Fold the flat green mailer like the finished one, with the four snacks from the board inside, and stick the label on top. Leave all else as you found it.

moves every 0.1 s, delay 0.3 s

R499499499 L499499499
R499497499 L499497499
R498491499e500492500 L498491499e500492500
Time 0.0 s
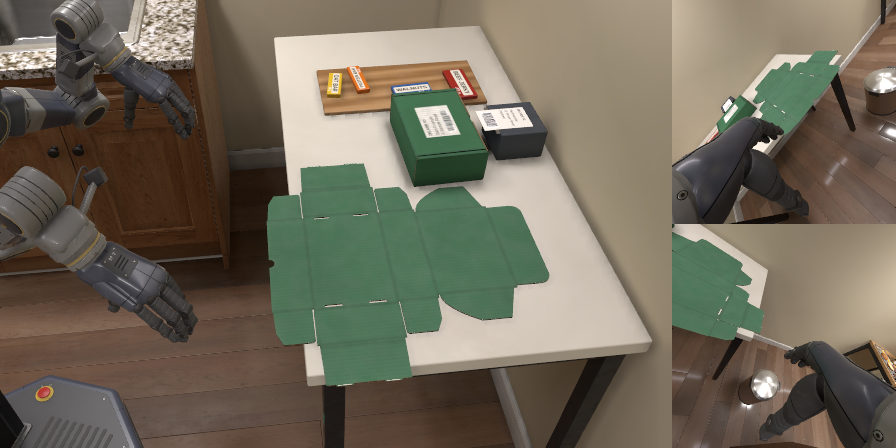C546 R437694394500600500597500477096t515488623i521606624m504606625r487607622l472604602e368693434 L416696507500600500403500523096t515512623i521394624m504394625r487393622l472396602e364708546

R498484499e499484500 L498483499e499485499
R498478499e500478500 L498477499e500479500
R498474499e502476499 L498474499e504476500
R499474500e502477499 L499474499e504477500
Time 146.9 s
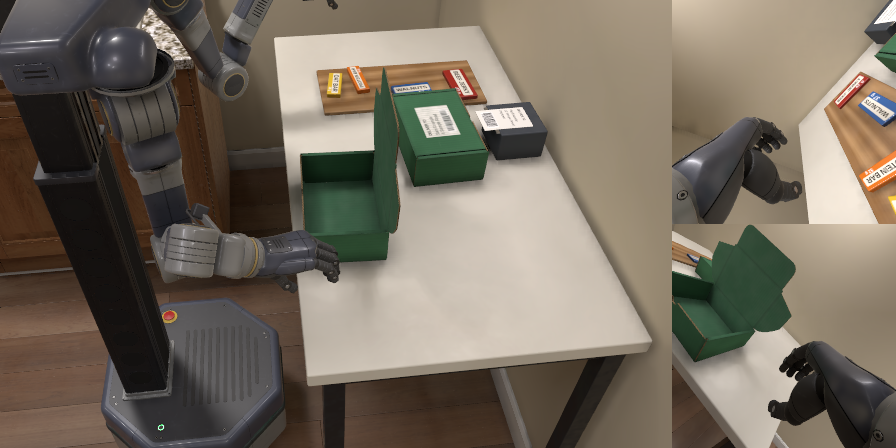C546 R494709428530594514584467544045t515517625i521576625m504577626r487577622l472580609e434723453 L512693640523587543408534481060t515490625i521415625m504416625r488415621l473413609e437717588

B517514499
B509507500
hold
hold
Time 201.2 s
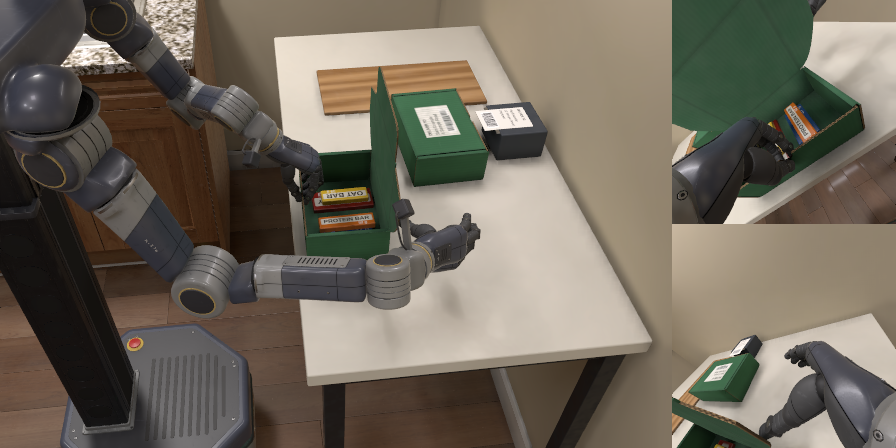C546 R547712459493543590600500508096t515488623i521606624m504606625r487607622l472604602e450709421 L486731497501600499400501492000t517460625i528448625m504448624r488448621l473448609e423716556

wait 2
R489500498t500510501i500490501m500494500r500495500l500497502
R478500496
R474501497i500492501m500494501l500497502 L498511500
R476501500t499505500i500494500m500494500r500496500l500496502
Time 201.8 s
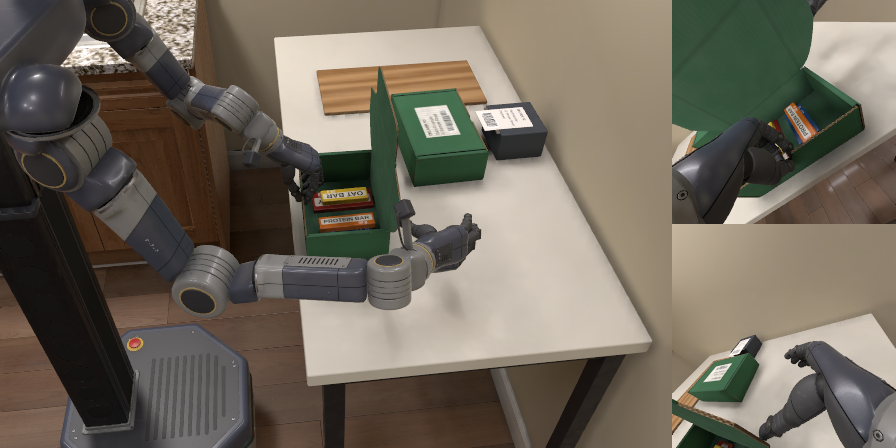C546 R548712459493543590600500508096t515488623i521606624m504606625r487607622l472604602e451709421 L486731497501600499400501492000t517460625i528448625m504448624r488448621l473448609e423716556

R479501503t499505500i500494500m500495500r500496500
R480500507t500505500i500495500m500495500r500496500l500497501
R481499510t500505500i500494500m500495500r500496500
R484497512t501504500i500494500m500495500r500496500
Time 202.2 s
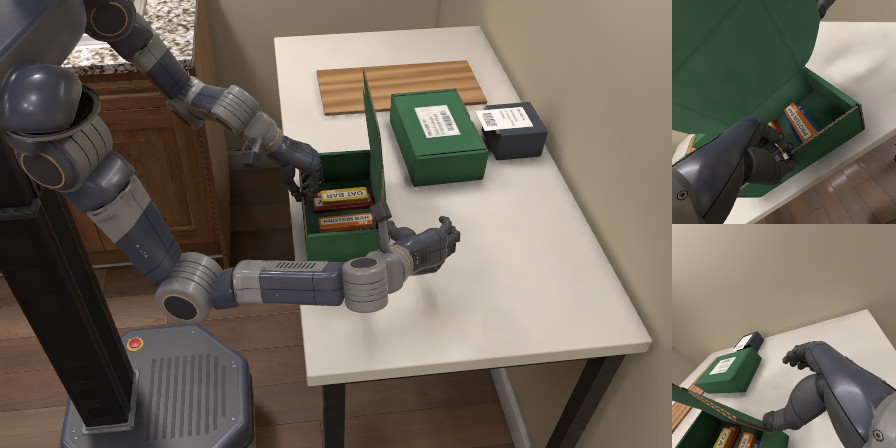C546 R538712457494543590600500507080t515501624i521594625m504599625r487601622l472600605e442714422 L486731497501600499400501492000t517460625i528448625m504448624r488448621l473448609e423716556

R486495514t501503500i500494500m500495500r500496500l500494503
R488494515t502502500i500494500m500495500r500496500l501486504
R491492516t502502500i500495500m500495500r500496500
R493490517t503502500i500495500m500495500r500496500
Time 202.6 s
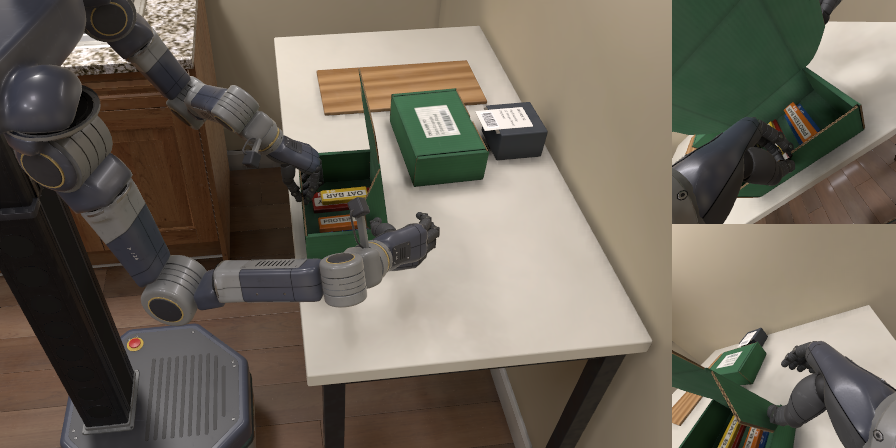C546 R530711460493543590600500507062t513512624i521586625m504592625r487596622l472597606e436718424 L486731497501600499400501492000t517460625i528448625m504448624r488448621l473448609e423716556

R495491518t503502500i500495500m500495500r500496500l500496500
R496491518t503502500i501495500m500495500r500496500
R498491517t503502501i501495500m500495500r500496500l499497500
R499492516i500495500m500495500r500495500l499497500
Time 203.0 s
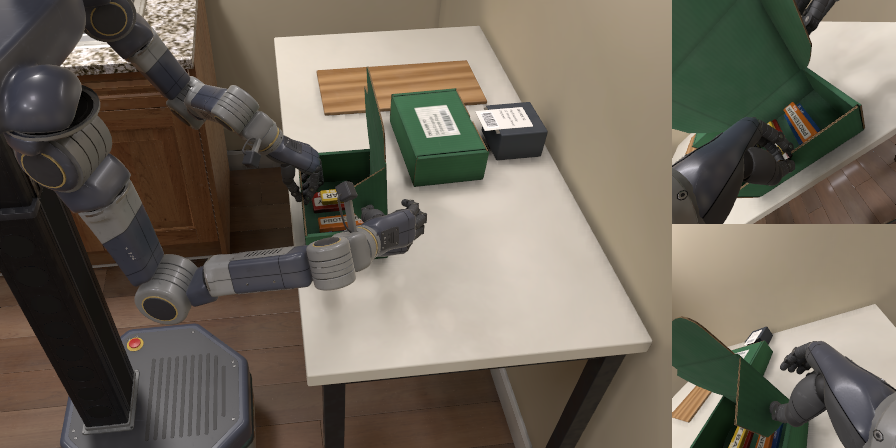C546 R526708466493543590600500507051t512517624i520580625m504586625r487591622l473583610e432719426 L486731497501600499400501492000t517460625i528448625m504448624r488448621l473448609e423716556

R500495513t502502500i500496500m500495500r500495500l500497500
R500497510t502503500i500496500m500495500r500495500l500497500
R501498510t502504500i500496500m500495500r500495500l500496500
R501498512t502498500i500496500m500495500r500495500
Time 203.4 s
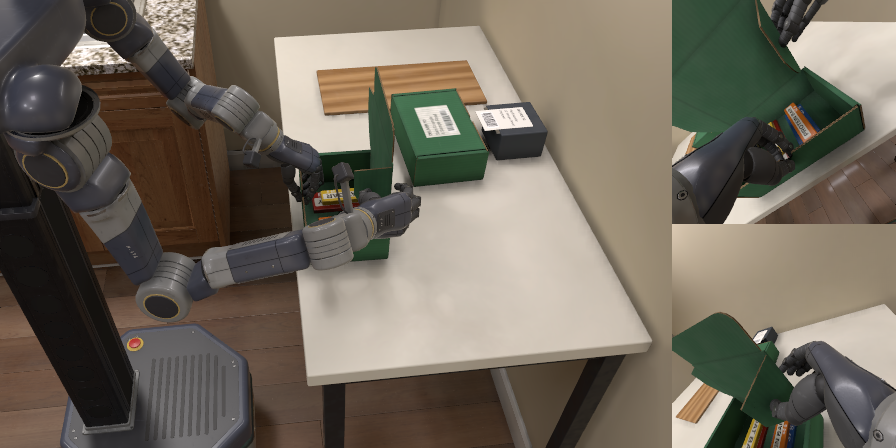C546 R524705473493543590600500508042t513519624i521573625m504580625r487586622l472580610e432719427 L486731497501600499400501492000t517460625i528448625m504448624r488448621l473448609e423716556

R501498514i500496500m500495500r500495500l500496500
R501497514i500496500m500495500r500495500l500496500
R501497511i500496500m500495500r500495500l500496500
R501499507i500495500m500495500r500494500l500496500
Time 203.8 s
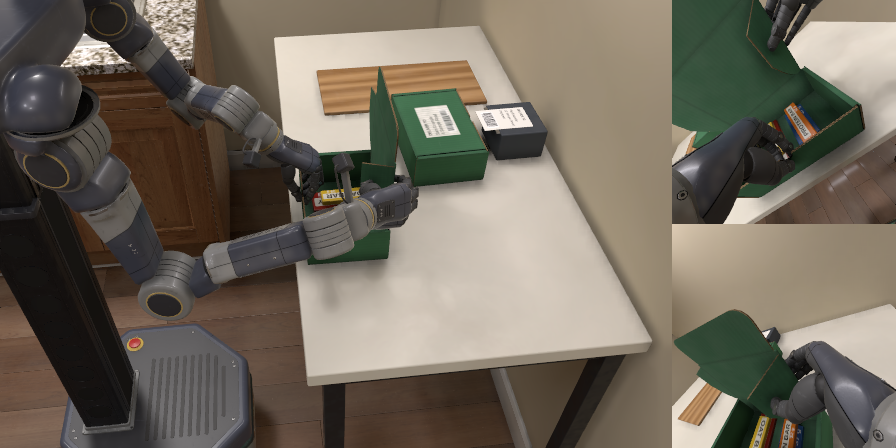C546 R525704477493543590600500508034t513521624i521568625m504573625r487579622l472575610e433719428 L486731497501600499400501492000t517460625i528448625m504448624r488448621l473448609e423716556

R500500504i500501500m500495500r500494500l500495500
Rm500495500r500494500l500495500
Ri500502500m500495500r500494500l500494500
Rt501502500i500499500m500500499r500492500l500494500
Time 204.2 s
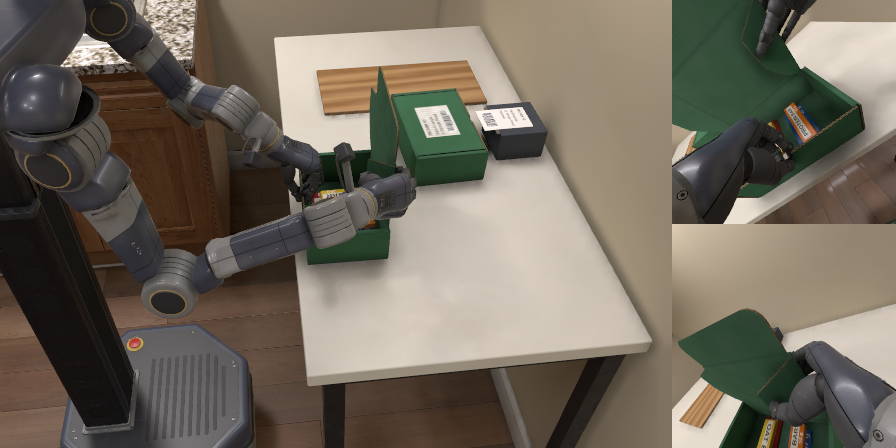C546 R525703482493543590600500508033t513518624i521564625m504567625r487573622l472570610e434719429 L486731497501600499400501492000t517460625i528448625m504448624r488448621l473448609e423715556

Rt502515498i500492498m500497498r500492500
Rt504529493i499486495m500494497
Rt504535489i499483494m500491497r501494498l500497499
Rt503524491i499486495r501491497l500498499
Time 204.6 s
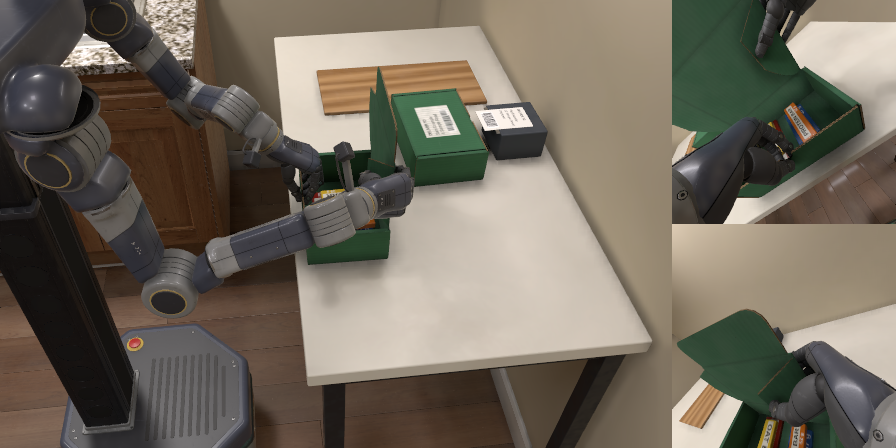C546 R525703482493543590600500508032t514517624i521566625m504563626r487565622l472563610e434719429 L486731497501600499400501492000t517460625i528448625m504448624r488448621l473448609e423716556

Rt501517493i499483494m501489496r500495498l500498499
Rt501518493i499482493m501488496
Rt501519492i500482493m501488496
R500500500500500500500t502522491i501482493m500488496r501496499
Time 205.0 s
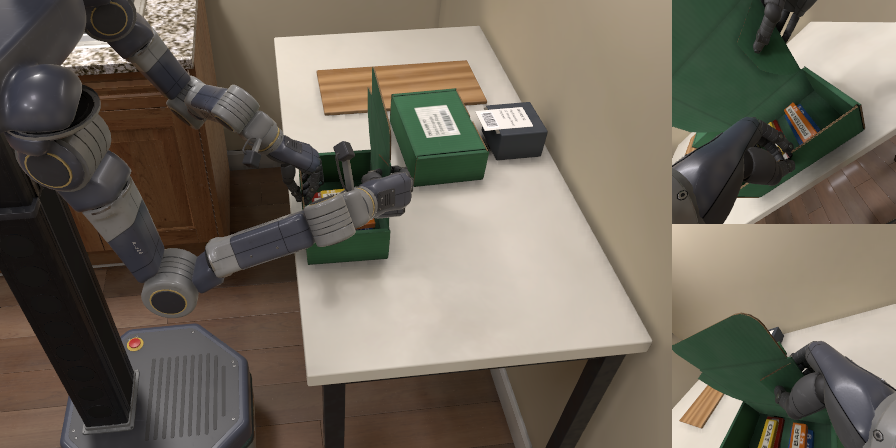C546 R525703482493543590600500508005t516538620i521557623m504558623r488559621l472560609e434719429 L486731497501600499400501492000t518460625i528448625m504448624r488448621l473448609e423716556

Rt502523491i500482493
Rt501522492i496485494
Rt500520493i494489495m501491496r500498499
Rt500518494i495490496m501492497r500499500
